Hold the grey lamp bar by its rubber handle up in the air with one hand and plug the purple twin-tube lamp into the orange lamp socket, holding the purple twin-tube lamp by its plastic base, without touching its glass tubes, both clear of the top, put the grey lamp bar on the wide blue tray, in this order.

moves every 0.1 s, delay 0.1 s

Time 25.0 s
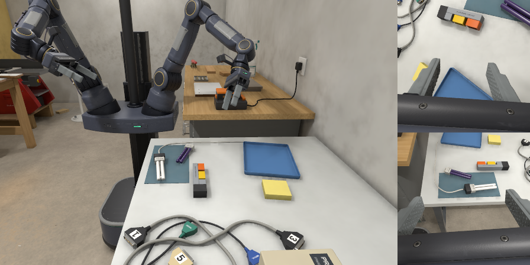C524 R408541464586550495502487401110e341482538 L529567463471578444470548583062e500485549

L491503482500513488500
L491503482501513489500
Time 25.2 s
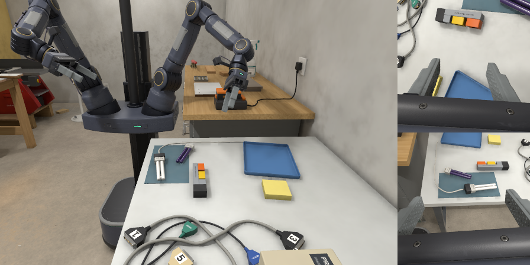C524 R408541464586550495502487401110e341482538 L527567459473581447484550585062e501486547

L491502482501513489500
L491503482501514489500
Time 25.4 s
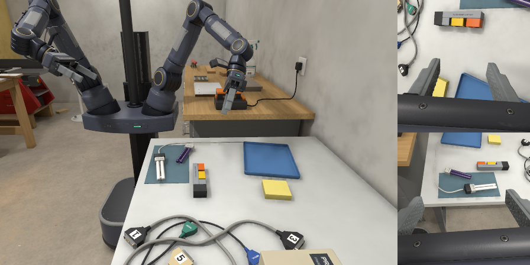C524 R408541464586550495502487401110e341482538 L525568454474583451496550587062e502487545

L491503482501515489500
L491503482501515489500
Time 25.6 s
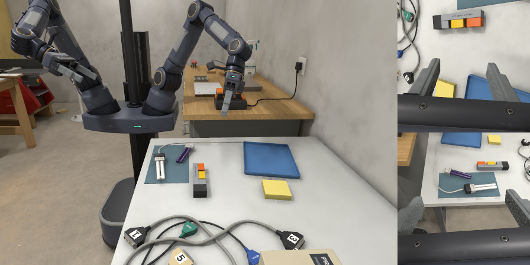C524 R408541464586550495502487401110e341482538 L524569450476586454510549587062e503488542

L490504482502514490500
L490505482502514491500
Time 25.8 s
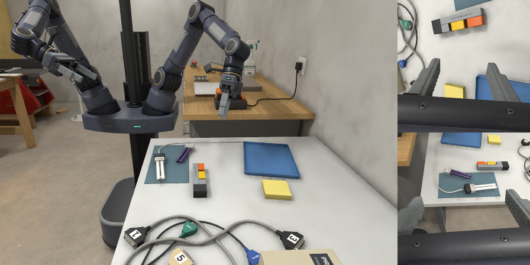C524 R408541464586550495502487401110e341482538 L522570446478588458524547585062e504489539

L491506482502515491500
L492506483502515491500
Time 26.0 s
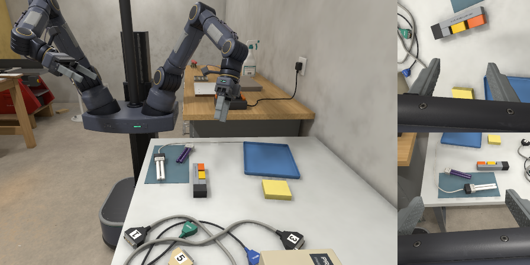C524 R408541464586550495502487401110e341482538 L520571442480590462536543583062e505491534

L491506482502515491500
L490507482502516491500
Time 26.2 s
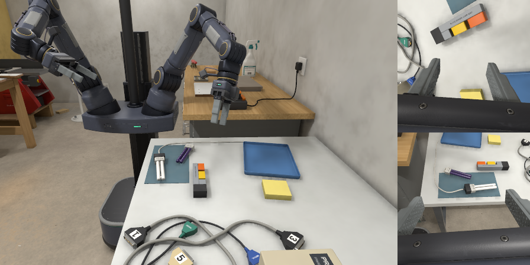C524 R408541464586550495502487401110e341482538 L518573438482592466548539579062e506493530

L491509481502516492500
L491510482502515492500
